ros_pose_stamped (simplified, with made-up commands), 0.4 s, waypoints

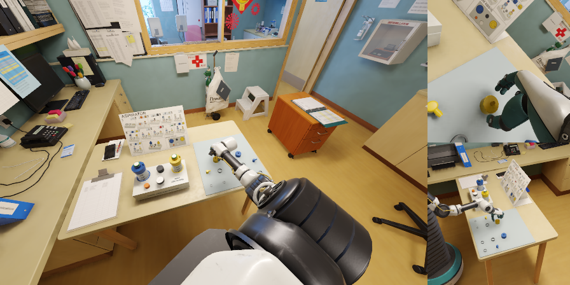R 488 -485 817, 0 0 -100, 98 -20 0, 52, tips 15 13 124, 23 80 125, 7 80 126, -10 40 66, -21 39 60. Base. Head -43 45. Camera 50 -61 1561, 52 -48 -71, -68 -73 0
pose: {position: {x: 0.4884, y: -0.4855, z: 0.8174}, orientation: {x: 0.775, y: 0.632, z: 0.001, w: 0.002}}
gripper: {position: 0.0522}
thumb: {thumb_x: 0.0152, thumb_y: 0.0126, thumb_z: 0.1244}
index: {index_x: 0.0233, index_y: 0.0797, index_z: 0.1252}
middle: {middle_x: 0.0066, middle_y: 0.0799, middle_z: 0.1256}
ring: {ring_x: -0.0098, ring_y: 0.0403, ring_z: 0.0658}
little: {little_x: -0.0214, little_y: 0.0389, little_z: 0.0599}
base: {forward: 0.0000, left: 0.0000, turn_left: 0.000}
head: {pan: -0.747, tilt: 0.786}

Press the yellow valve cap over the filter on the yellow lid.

pose: {position: {x: 0.4892, y: -0.4849, z: 0.7908}, orientation: {x: 0.774, y: 0.633, z: 0.000, w: 0.002}}
gripper: {position: 0.0393}
thumb: {thumb_x: 0.0152, thumb_y: 0.0187, thumb_z: 0.1244}
index: {index_x: 0.0233, index_y: 0.0721, index_z: 0.1252}
middle: {middle_x: 0.0066, middle_y: 0.0709, middle_z: 0.1256}
ring: {ring_x: -0.0098, ring_y: 0.0396, ring_z: 0.0659}
little: {little_x: -0.0212, little_y: 0.0388, little_z: 0.0600}
base: {forward: 0.0000, left: 0.0000, turn_left: 0.001}
